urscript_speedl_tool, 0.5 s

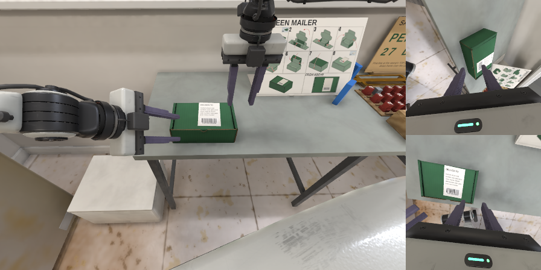R 109 297 382, 0 100 0, 100 0 2, 50. L -80 335 307, 53 67 52, -3 -60 80, 50. Base. Head -20 50. Camera 464, 0 77 64, 100 0 0

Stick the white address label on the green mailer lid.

halt
